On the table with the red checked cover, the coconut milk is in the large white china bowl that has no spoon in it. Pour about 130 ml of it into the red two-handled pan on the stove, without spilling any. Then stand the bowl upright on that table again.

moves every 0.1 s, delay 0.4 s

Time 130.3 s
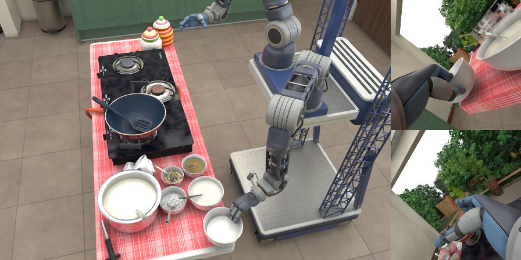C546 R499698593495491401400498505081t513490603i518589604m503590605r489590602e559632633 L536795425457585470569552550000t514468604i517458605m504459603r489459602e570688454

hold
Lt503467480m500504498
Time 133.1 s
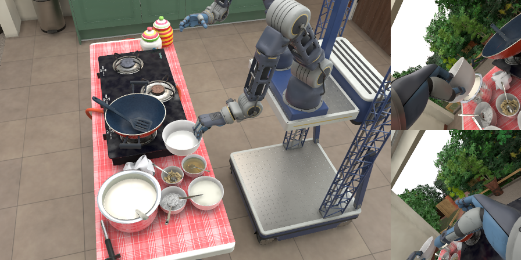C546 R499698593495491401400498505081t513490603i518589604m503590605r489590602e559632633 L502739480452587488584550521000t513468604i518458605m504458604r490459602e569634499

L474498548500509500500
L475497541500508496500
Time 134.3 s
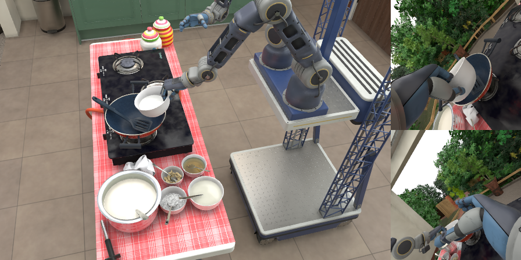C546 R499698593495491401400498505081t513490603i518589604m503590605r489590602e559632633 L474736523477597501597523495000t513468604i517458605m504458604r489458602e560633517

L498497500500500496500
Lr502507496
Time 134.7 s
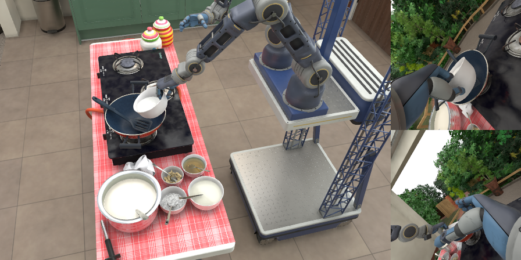C546 R499698593495491401400498505081t513490603i518589604m503590605r489590602e559632633 L471736524495600500600505495000t512468604i517458605m504458604r489458602e558635518

hold
hold
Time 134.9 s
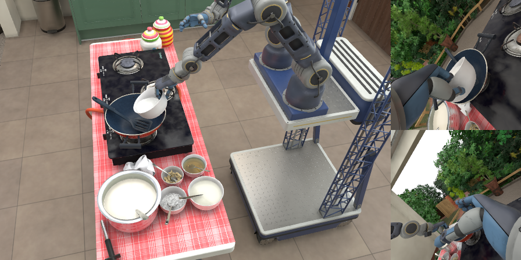C546 R499698593495491401400498505081t513490603i518589604m503590605r489590602e559632633 L471736524499600500600501495000t512468604i517458605m504458604r489458602e558635518

hold
hold
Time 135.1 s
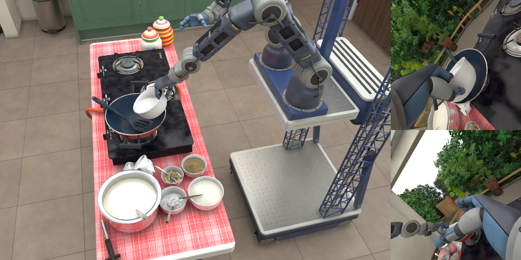C546 R499698593495491401400498505081t513490603i518589604m503590605r489590602e559632633 L471736524499600500600501495000t512468604i517458605m504458604r490458602e558635518

hold
hold
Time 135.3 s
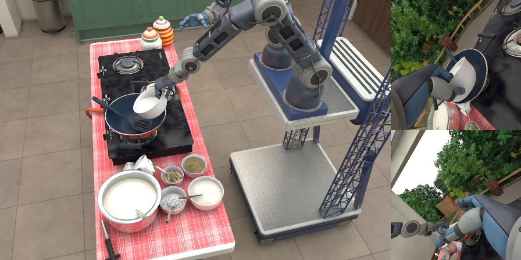C546 R499698593495491401400498505081t513490603i518589604m503590605r489590602e559632633 L471736524499600500600501495000t512468604i517458605m504458604r490458602e558635518

hold
hold
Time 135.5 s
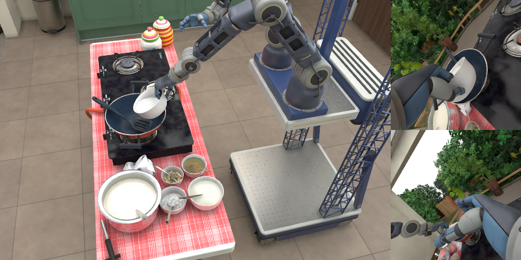C546 R499698593495491401400498505081t513490603i518589604m503590605r489590602e559632633 L471736524499600500600501495000t512468604i517458605m504458604r490458602e558635518

hold
hold
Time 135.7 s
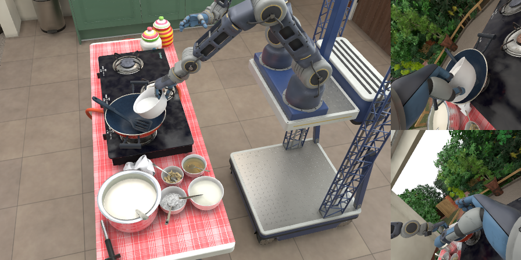C546 R499698593495491401400498505081t513490603i518589604m503590605r489590602e559632633 L471736524499600500600501495000t512468604i517458605m504458604r490458602e558635518

hold
Lt504468481r501506497
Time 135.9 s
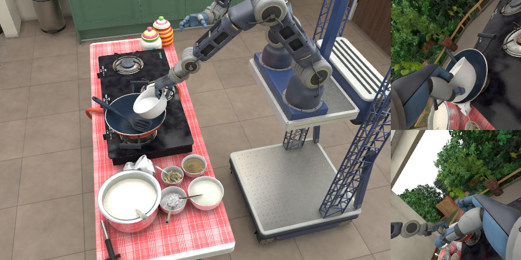C546 R499698593495491401400498505081t513490603i518589604m503590605r489590602e559632633 L471736524499600500600501495000t512468604i517458605m504458604r490458602e558635518

L499498500499500499500
L494497499499500495500
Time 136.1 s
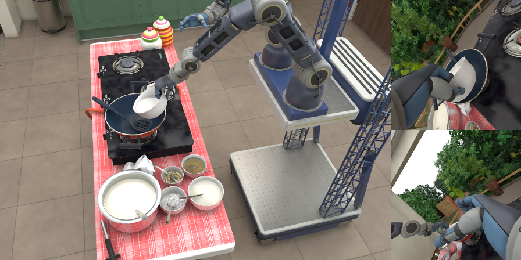C546 R499698593495491401400498505081t513490603i518589604m503590605r489590602e559632633 L471736524499600500600501495000t512468604i517458605m504458604r490458602e558635518

L492495499499500493500
L493494499500500492500
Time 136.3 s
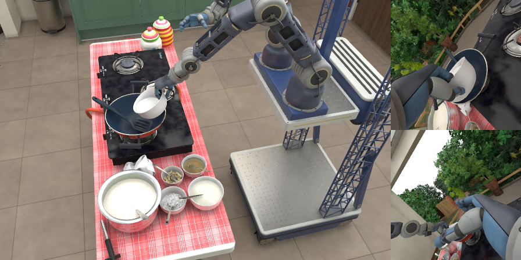C546 R499698593495491401400498505081t513490603i518589604m503590605r489590602e559632633 L471736524499600500600501495000t512468604i517458605m504458604r490458602e558635518

L495493500500500492500
L495492500499500492500
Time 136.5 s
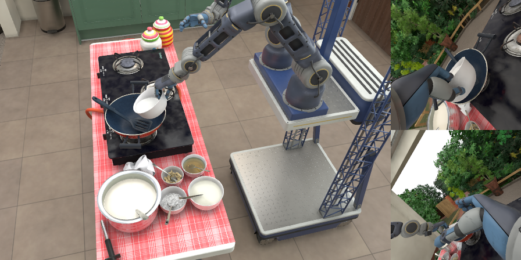C546 R499698593495491401400498505081t513490603i518589604m503590605r489590602e559632633 L470736524500600500600500495000t513468604i517458605m504458604r490458602e557635518

L495492501499500493500
L495492500499500493500
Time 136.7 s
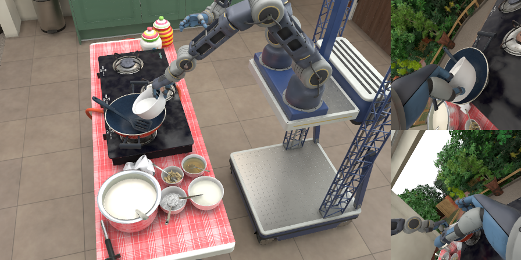C546 R499698593495491401400498505081t513490603i518589604m503590605r489590602e559632633 L469736524506600499600494495000t513468604i517458605m504458604r490458602e555637518

L495493500499500492500
L495493501499500492500
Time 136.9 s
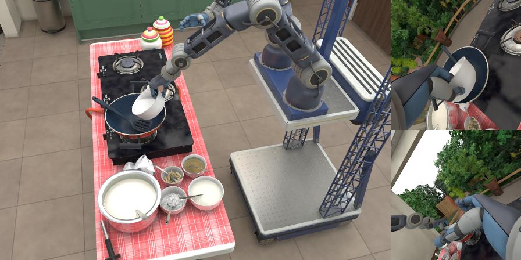C546 R499698593495491401400498505081t513490603i518589604m503590605r489590602e559632633 L468735523512599500599488495000t513468604i517458605m504458604r490458602e554638518

L494493501500500493500
L494493500500500493500
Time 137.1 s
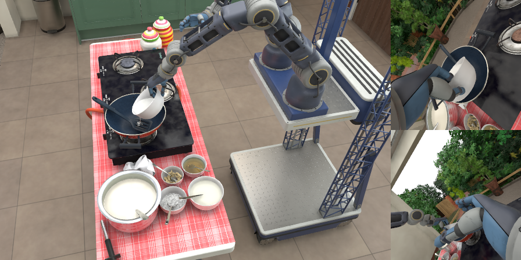C546 R499698593495491401400498505081t513490603i518589604m503590605r489590602e559632633 L466733524518598499598481495000t513468604i517458605m504458604r490458602e552639519

L494493500499500493500
L494492500499500493500
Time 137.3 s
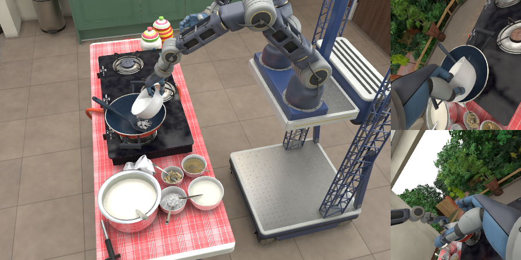C546 R499698593495491401400498505081t513490603i518589604m503590605r489590602e559632633 L465732524525597498597475495000t513468604i517458605m504458604r490458602e550641519

L494492501499500493500
L494492500500500493500
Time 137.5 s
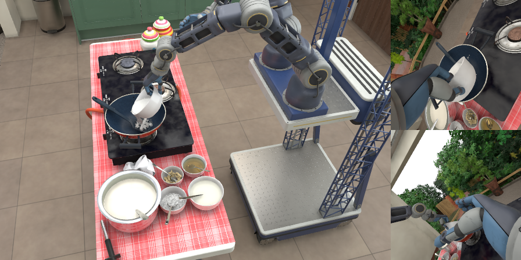C546 R499698593495491401400498505081t513490603i518589604m503590605r489590602e559632633 L464731524530595498595469495000t513468604i517458605m504458604r490458602e548643519

L495493500500500494500
L495493500499500494500
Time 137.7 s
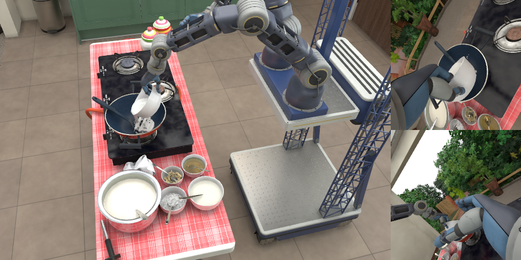C546 R499698593495491401400498505081t513490603i518589604m503590605r489590602e559632633 L463730524536593498593464495000t513468604i517458605m504458604r490458602e546646520

L494494501499500494500
L494495501500500494500t505468481r501507496
